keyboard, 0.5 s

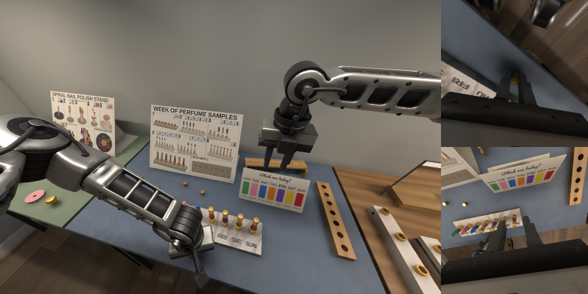R 145 289 270, 0 100 0, 97 0 -23, 32. L -74 532 135, 0 100 0, -98 0 -20, 15. Base. Camera 549, 0 64 76, 100 0 0

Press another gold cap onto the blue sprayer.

L> a1 r61 w14 q1 x15
